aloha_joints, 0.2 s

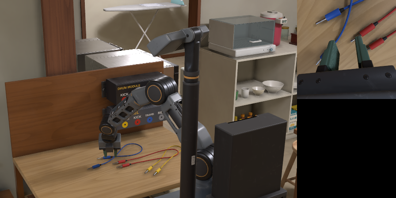R joints -24 35 98 -34 36 79, 568 156 65, 37 -20 -91, -48 -88 0, 34. Torso joints 438. Base. Camera -1197 964 987, 82 -47 -33, -49 -87 0
[-0.417, 0.607, 1.713, -0.601, 0.635, 1.371, 0.36, 0.438, 0.000, 0.000, 0.000]

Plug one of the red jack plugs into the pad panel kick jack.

[-0.356, 0.543, 1.801, -0.487, 0.489, 0.972, 0.36, 0.438, 0.000, 0.000, 0.000]
